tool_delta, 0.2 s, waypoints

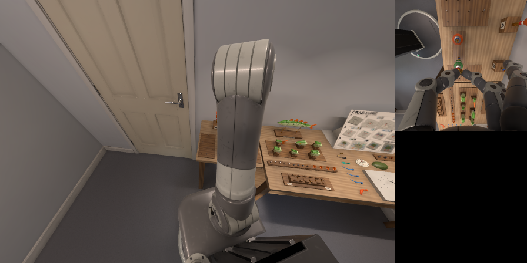R 258 608 530, 0 100 1, 18 -1 98, 4, tips 0 -15 175, 30 100 173, 0 12 178, -30 100 174. Camera 871, 0 77 64, 100 0 0

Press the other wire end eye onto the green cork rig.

R476494509500500496496t500504498i500500500m500494498r500500500
